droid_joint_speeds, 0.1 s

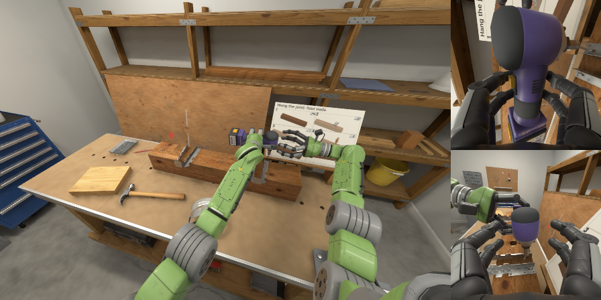R joints 34 32 50 17 128 -118 43, 677 -298 303, 48 88 -5, 88 -48 8, 82, tips 19 -49 146, 18 49 146, -18 49 147, -18 -49 147. L joints -36 18 63 32 -7 -51 38, 730 -191 289, 89 -33 -32, -33 3 -94, 44, tips 19 38 146, 18 -23 145, -18 -24 145, -18 32 146. Torso joints 749. Base. Camera 124 -8 708, 78 -4 -62, -5 -100 0

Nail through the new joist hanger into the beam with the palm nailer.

[-0.05, -0.01, 0.01, 0.02, -0.04, 0.07, -0.02, 0.35, 0.000, 0.000, 0.000, 0.000, 0.000, 0.000, 0.000, 0.000, 0.000, 0.000, 0.000, 0.000, -0.03, -0.06, -0.07, 0.04, -0.11, 0.13, 0.07, 0.77, 0.000, 0.000, 0.000, 0.000, 0.000, 0.000, 0.000, 0.000, 0.000, 0.000, 0.000, 0.000, 0.000, 0.000, 0.000, 0.00]
